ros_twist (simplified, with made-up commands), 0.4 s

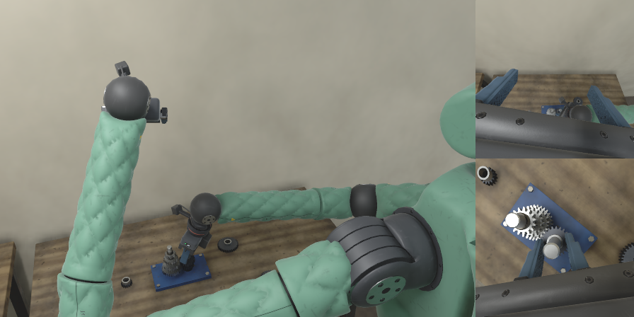R 600 501 890, 22 28 -93, 78 -62 0, 33. L 563 587 1381, 80 -11 -59, -20 -98 -8, 110. Camera -438 647 1852, 82 -25 -52, -30 -95 -2

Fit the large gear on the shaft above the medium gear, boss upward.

right_twist: {linear: {x: -0.077, y: -0.121, z: 0.045}, angular: {x: 0.00, y: 0.01, z: 0.00}}
right_gripper: {position: 0.048}
left_twist: {linear: {x: 0.000, y: 0.000, z: 0.000}, angular: {x: 0.00, y: 0.00, z: 0.00}}
left_gripper: {position: 0.110}
